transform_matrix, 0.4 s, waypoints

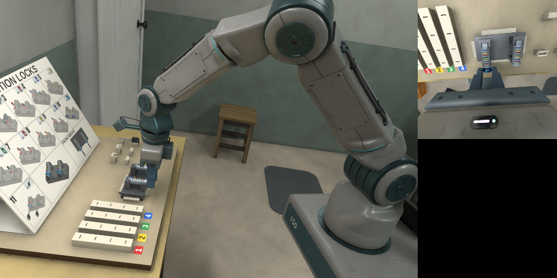R 523 -203 896, 0 0 -100, -21 -98 0, 21. Base. Camera 572 464 1390, -23 -85 -47, -97 19 14
matrix: 0.977 -0.212 -0.001 0.523 -0.212 -0.977 0.003 -0.203 -0.001 -0.003 -1.000 0.896; gripper: 0.021
base: 0.000 0.000 0.000

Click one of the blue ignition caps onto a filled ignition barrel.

matrix: 0.977 -0.211 0.000 0.524 -0.211 -0.977 0.004 -0.203 -0.001 -0.004 -1.000 0.895; gripper: 0.000
